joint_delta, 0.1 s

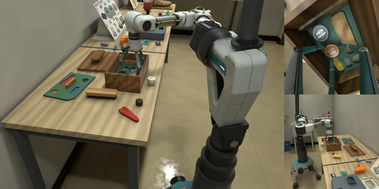R joints 109 111 -101 141 87 -94 106, 311 -488 38, 0 0 -100, 23 -97 0, 60, tips 0 -37 199, 32 18 199, -32 18 199. Torso joints 251. Base. Camera 399 601 633, -10 -83 -55, -99 11 2

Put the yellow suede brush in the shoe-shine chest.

R526509539489540451451501t500500500i500500500m500500500
